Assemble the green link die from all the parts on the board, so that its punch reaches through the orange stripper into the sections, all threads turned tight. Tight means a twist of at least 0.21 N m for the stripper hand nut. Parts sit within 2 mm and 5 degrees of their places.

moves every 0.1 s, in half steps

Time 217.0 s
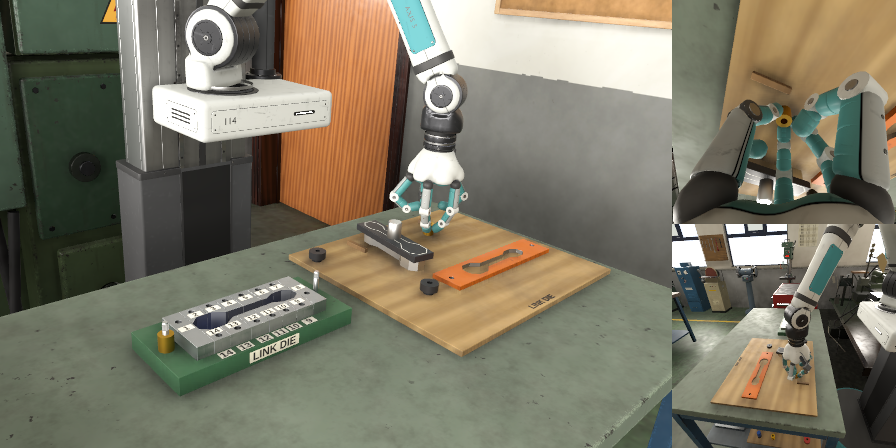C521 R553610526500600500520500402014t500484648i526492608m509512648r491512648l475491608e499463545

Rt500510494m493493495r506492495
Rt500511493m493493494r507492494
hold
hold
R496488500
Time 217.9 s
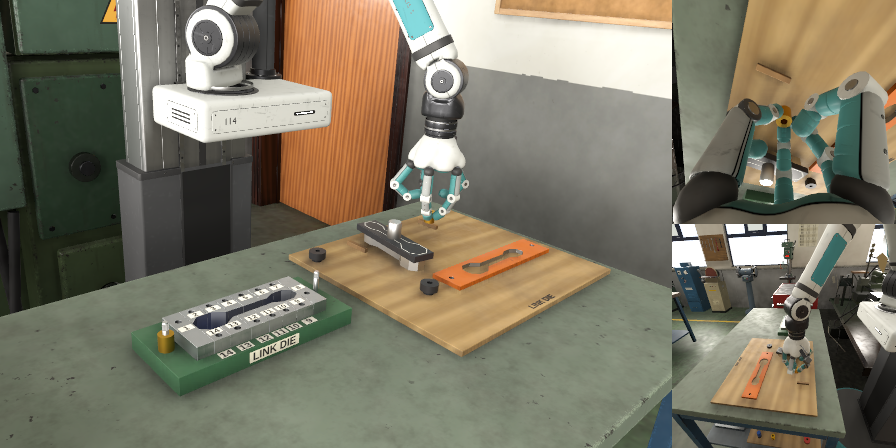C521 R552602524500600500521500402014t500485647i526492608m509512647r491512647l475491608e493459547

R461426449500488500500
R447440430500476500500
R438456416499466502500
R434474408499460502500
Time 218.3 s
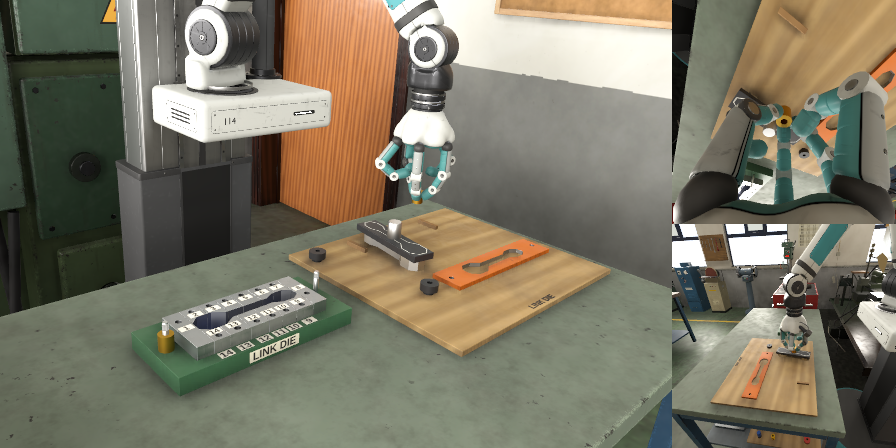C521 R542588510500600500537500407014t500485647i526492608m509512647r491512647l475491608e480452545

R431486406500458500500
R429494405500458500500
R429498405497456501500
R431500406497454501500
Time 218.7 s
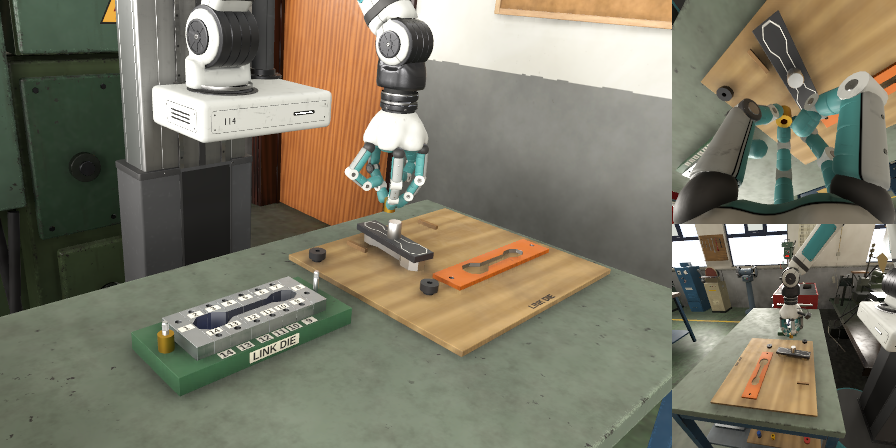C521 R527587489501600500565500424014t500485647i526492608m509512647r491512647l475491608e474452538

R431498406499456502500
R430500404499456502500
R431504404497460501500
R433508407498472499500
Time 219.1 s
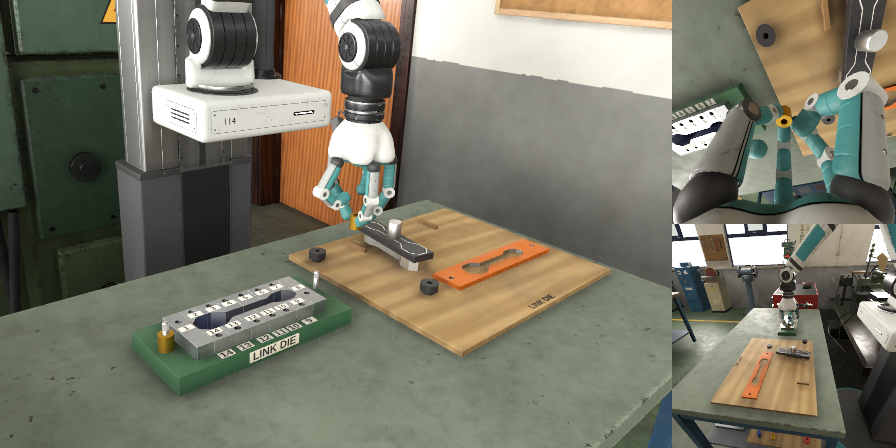C521 R512587468500600500586500449014t500485647i526492608m509512647r491512647l475491608e470455529

R437512413500484500500
R447518428
R461524447497502501500
R477524471497506501500
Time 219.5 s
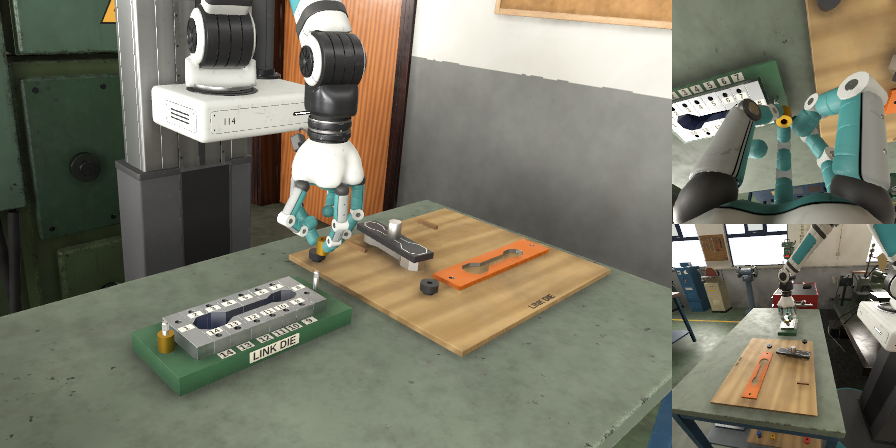C521 R500591452500600501589500454014t500485647i526492608m509512647r491512647l475491608e468459519

R489520489
hold
R499502502
R499498502
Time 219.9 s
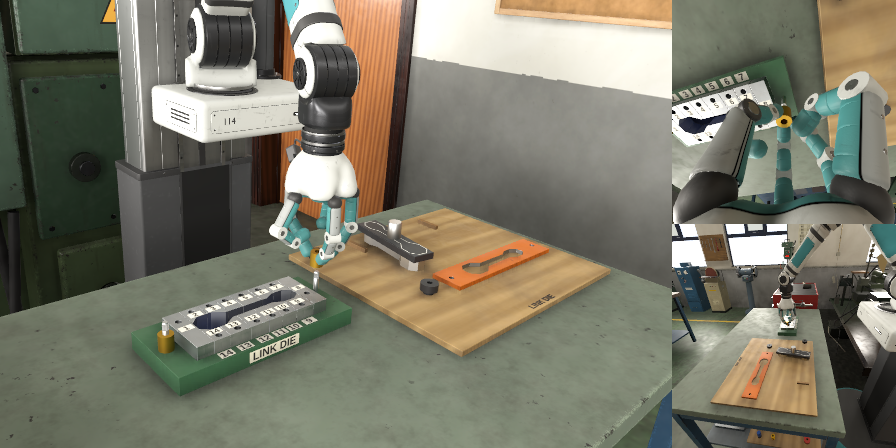C521 R499594450500600500588500453014t500485647i526492608m509512647r491512647l475491608e468461516

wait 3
R499498502
hold
R499498502
hold
hold
R497500501498500499500
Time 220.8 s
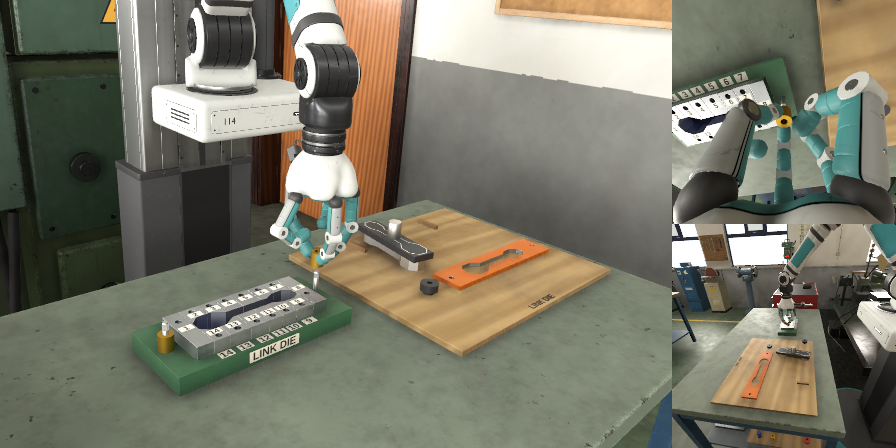C521 R499594450500600500588500453014t500485647i526492608m509512647r491512647l475491608e468461517

R497504501495500496500
R498506499493500495500
R498508499
R497510501
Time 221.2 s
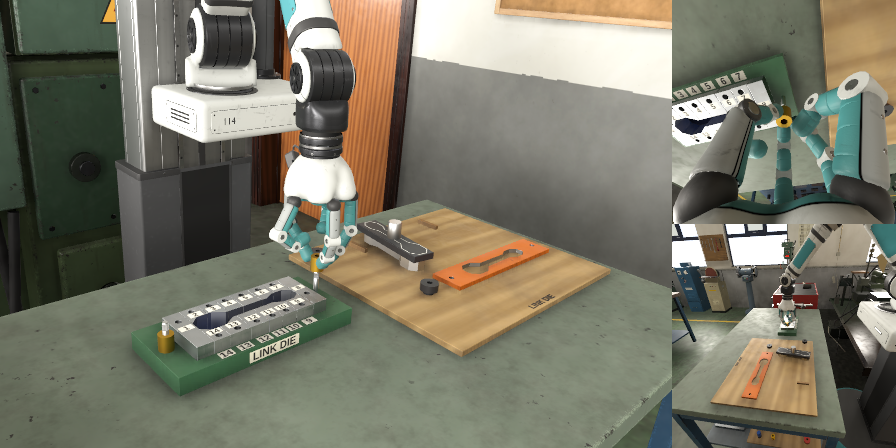C521 R499596450502600497588497453014t500485647i526492608m509512647r491512647l475491608e468461517

R499510502
R499508502
R497508501
R497510501
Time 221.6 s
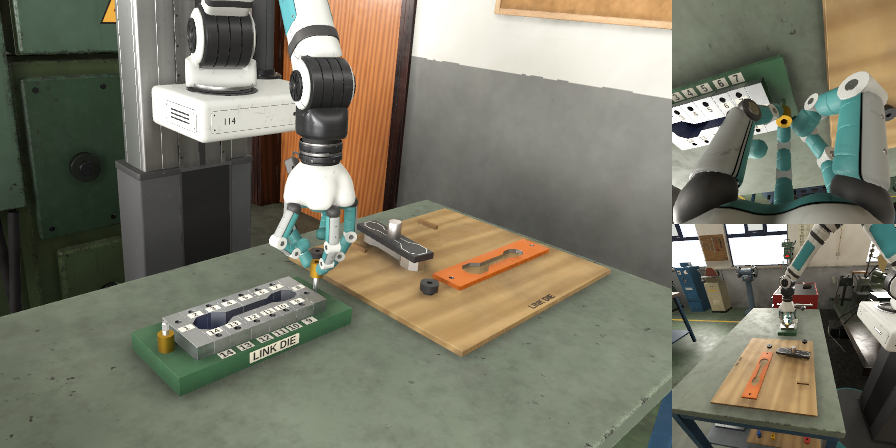C521 R499599450502600497588497453014t500485647i526492608m509512647r491512647l475491608e468462516

R499510502
R499508502
R497508501
R497510501
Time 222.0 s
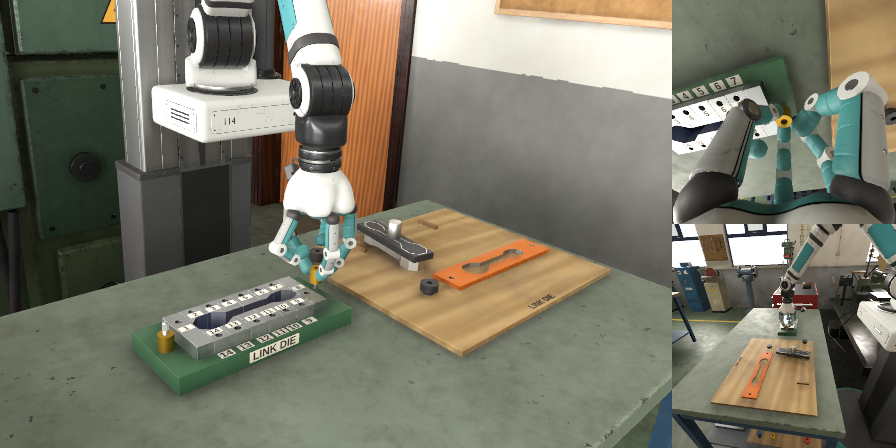C521 R499601450502600497588497453014t500485647i526492608m509512647r491512647l475491608e469463514

R499510502
R499510502
R499508502
R499508502
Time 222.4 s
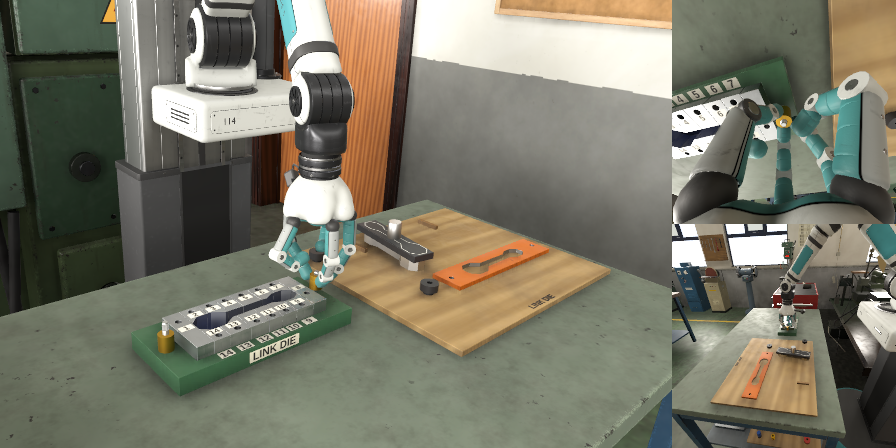C521 R499604450502600497588497453014t500485647i526492608m509512647r491512647l475491608e470464513

R499510502
R499510502
R499510502
R498506504
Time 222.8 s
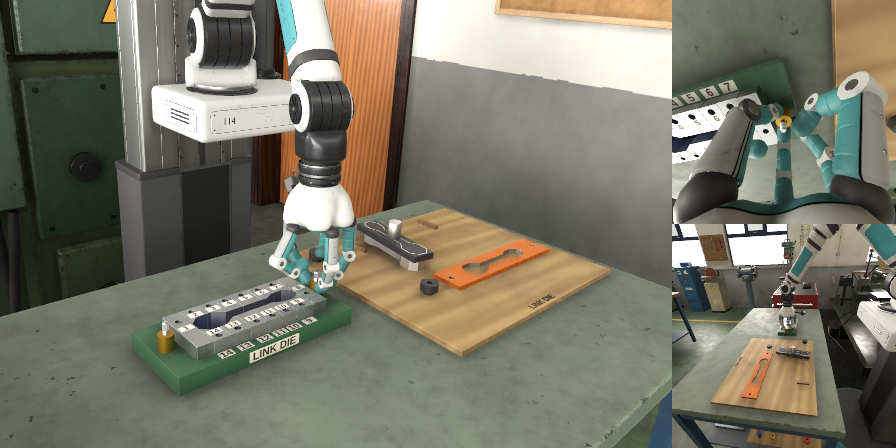C521 R499606450502600497588497453014t500485647i526492608m509512647r491512647l475491608e470465512

hold
hold
Rt500494500m505506500r495506500
R499500502t500491500
Rt500488499m505506500r496506500
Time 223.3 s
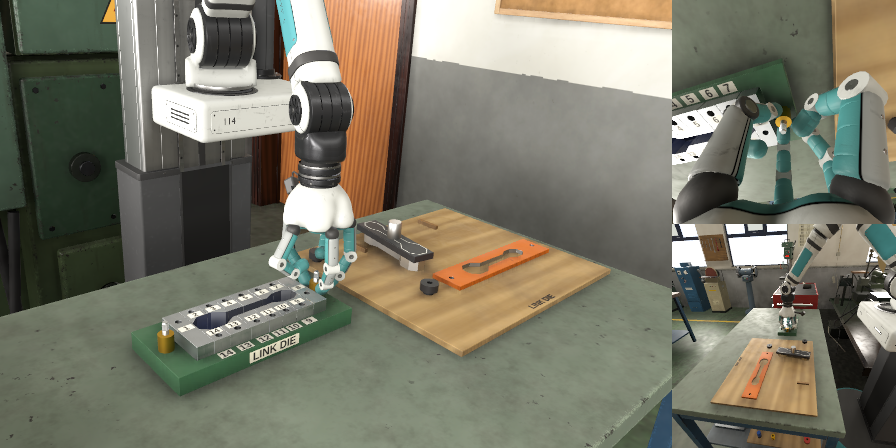C521 R499606450502600497588497453022t500481646i526492608m511515646r488515647l475491608e470466511

Rt500495500m504505500r497505500
Rt500502500m501502500r499502500
Rt500505501r500500499
Rm499499500r501499500
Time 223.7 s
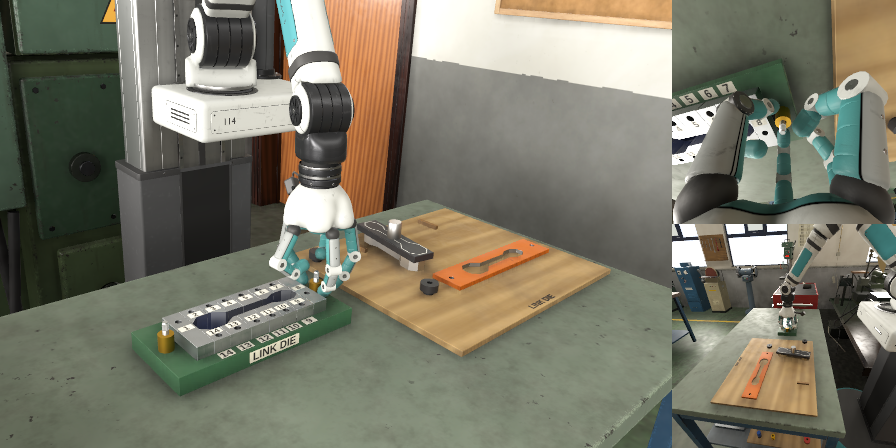C521 R500606450502600497588497453030t500478646i526492608m514519647r486519647l475491608e470466511

hold
R497498501
hold
hold
R497490501
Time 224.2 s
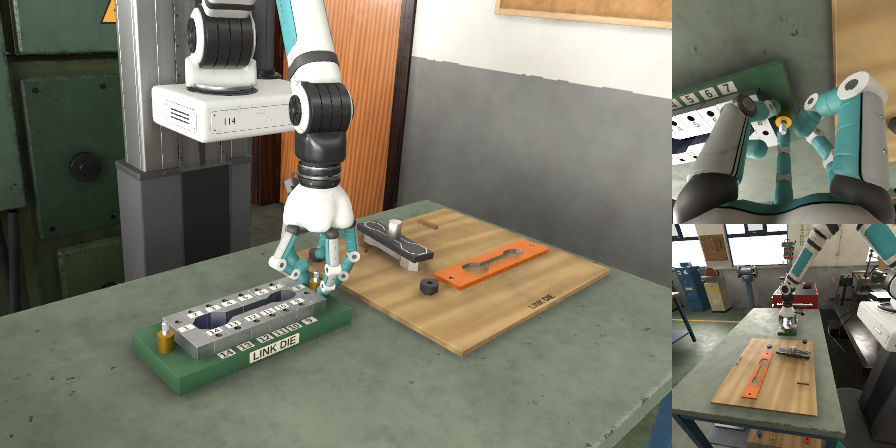C521 R499606450502600497588497453027t500479647i526492608m513518647r487518647l475491608e470466511

R497480501
R499468502502500501500
R500460500506500502500
R500464500
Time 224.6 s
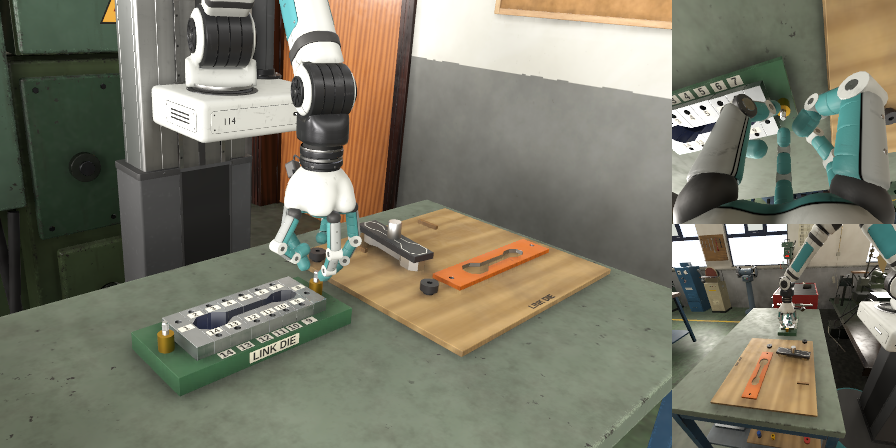C521 R499599450501600499588498453027t500479647i526492608m513518647r487518647l475491608e469463514

R498476499503500503500
R497488501
hold
R499498502
hold
Rm500501500
Rt500490503i503499511m506508503r495508503l497499511
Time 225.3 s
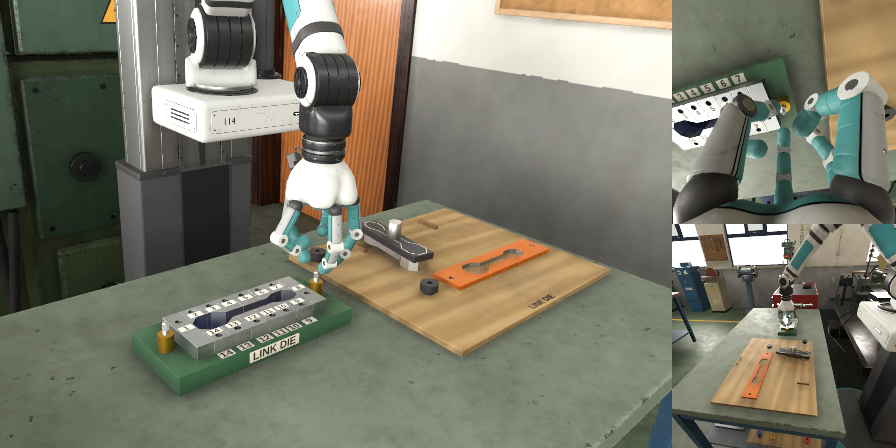C521 R499597450500600500588500453027t500479647i526492608m513518647r487518647l475491608e469462515

Rt500468507i519494531m519526507r482526506l481494531
Rt500445504i544486538m531543504r469543503l456486538
Rt500445497i553483526m533546497r466546497l446483526
Rt500461493i539487509m524532493r476533493l461488509
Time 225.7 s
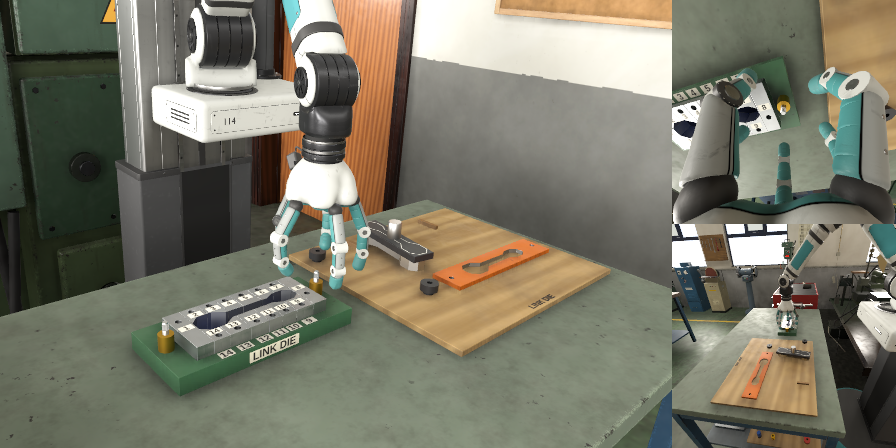C521 R499597450500600500588500453123t500429653i563480648m540556653r460556653l437479648e469462515

Rt500480494i522493499l478493499
hold
Rm502503499
hold
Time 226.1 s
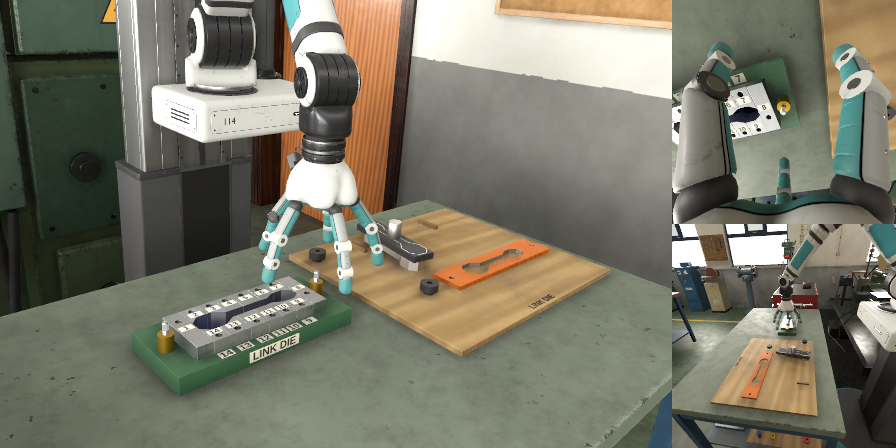C521 R499597450500600500588500453158t500409647i585473647m553572647r447573646l415472647e469462515

Rt500504500i498500500m499499500r501498500l502501500
R497490501t500507500i495502500m496495500r503495500l505502500
R501480503t500510500i492503500m494493500r505493500l508503500
R513474510500496500500t500510500i491503500m494492500r506492500l509503500
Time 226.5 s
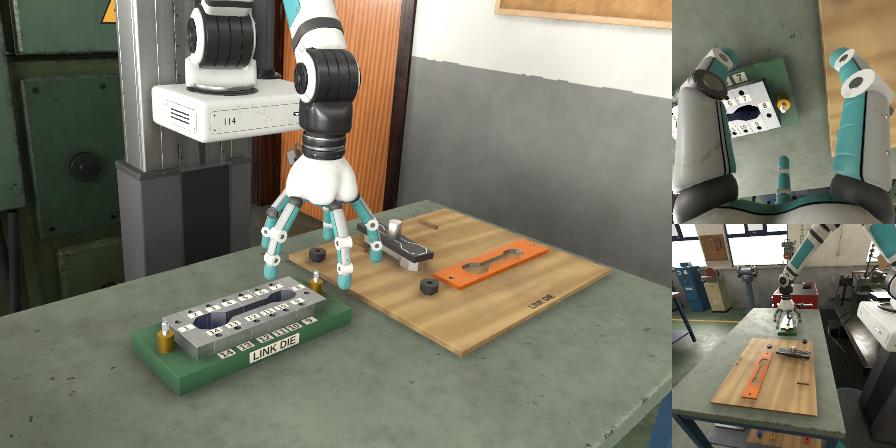C521 R500595450500600500588500453152t500416647i580474647m549568647r451568647l420474647e468461516

R529474519t500509500i490503500m494492500r506492500l510503500
R552478530500504500500t500507500i490503500m494491500r506491500l510503500
R573482543500516500500t500506500i489503500m494491500r507491500l511503500
R587488551500540500500t500505500i496501500m498497500r503496500l504501500
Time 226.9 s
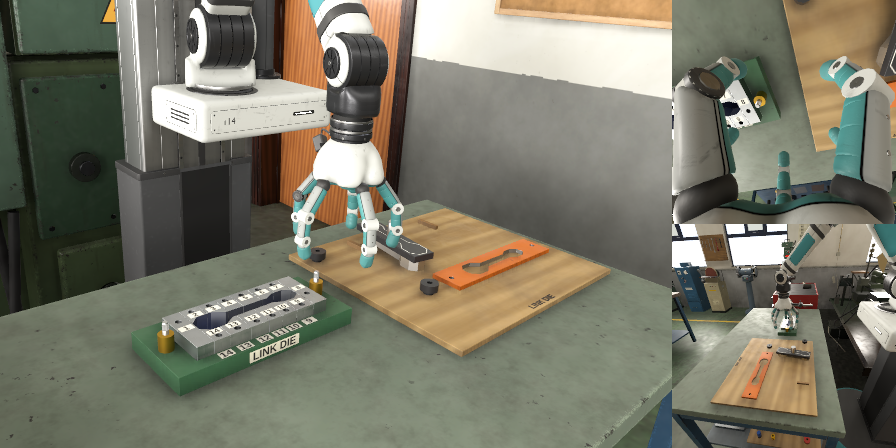C521 R511591456499600500586500449128t500426647i568478647m542558647r458557647l432478647e472459521

R593492554501564498500t500506500i496501500m498497500r503497500l504501500
R591494553501576498500t500499500i496502500m497496500r503496500l505501500
R585496551501580498500t500496500i501500500m500501500r500499500l499500500
R582498547501582498500t500499500i499500500m499499500r500499500l501500500
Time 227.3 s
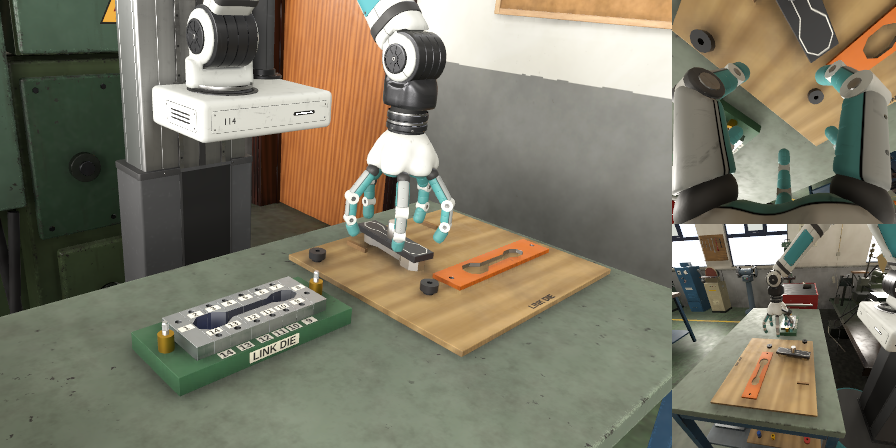C521 R531589468500600500548500412120t500428647i564480647m539554647r461553647l437479647e480460526

R580500546501582498500t500505500
R580498546500582500500t500513500i485505500m491487500r509487500l515505500
R578500547500582500500t500502500i500500499m500500499r500501500l500501500
R579502546501584498500t500505500i495502500m497495500r503496500l505502500
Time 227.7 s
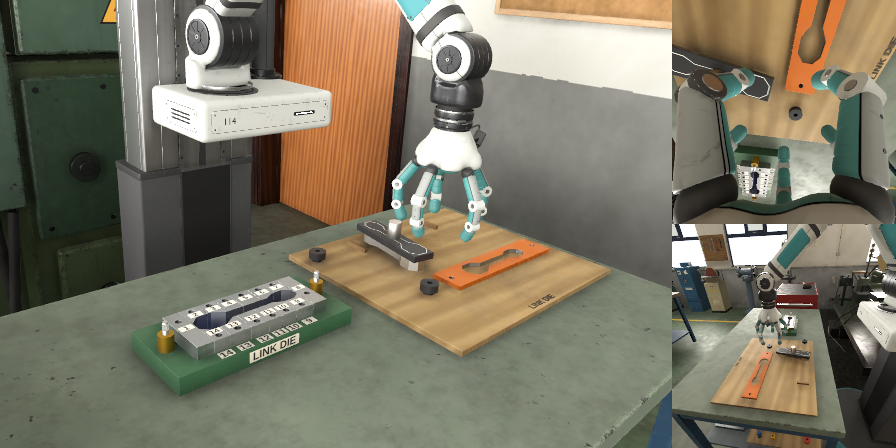C521 R550590478499600500487500401106t500436647i557482647m535548647r465548647l443481647e489463529

R580506546499584497500t500497500i506498500m504505500r496506500l494498500
R582510547499580497500
R581524549501568498500
R579538546501550498500
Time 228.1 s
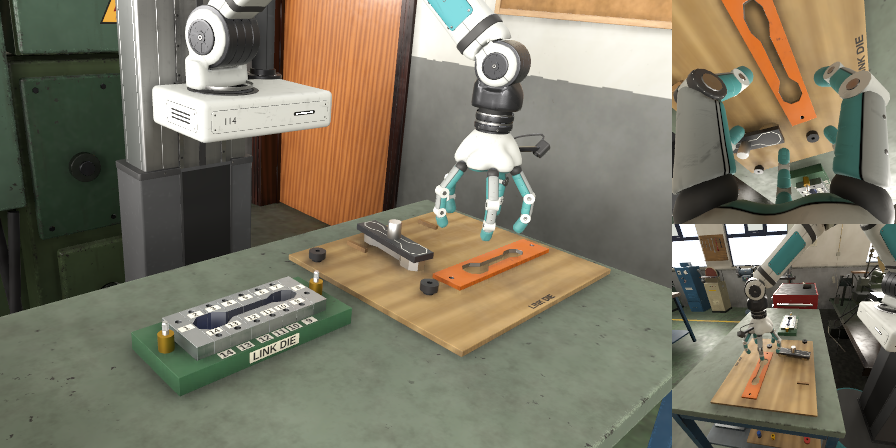C521 R568593489500600500434500425115t500434647i562480647m539553647r462553647l438480647e499469532

R558548533501528498500
R533550520501512498500
R513540510
R502526505
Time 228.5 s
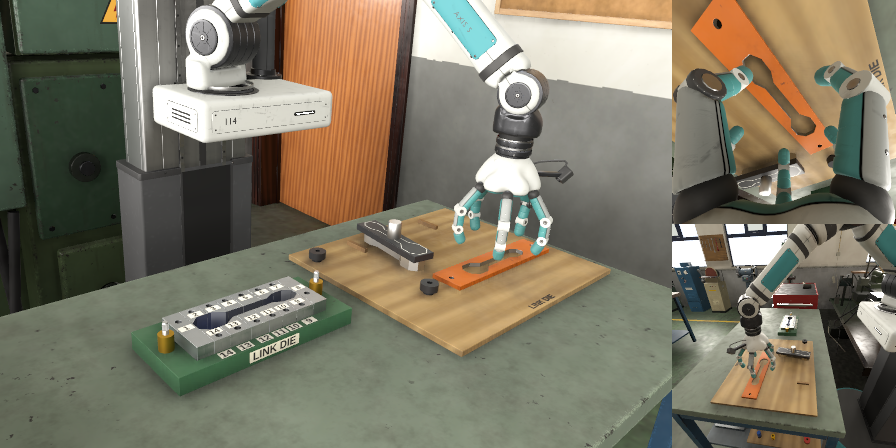C521 R578604494500600500424500435116t500433647i563480647m539553647r461553647l437480647e507477532

R497510501
hold
hold
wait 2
R496498498
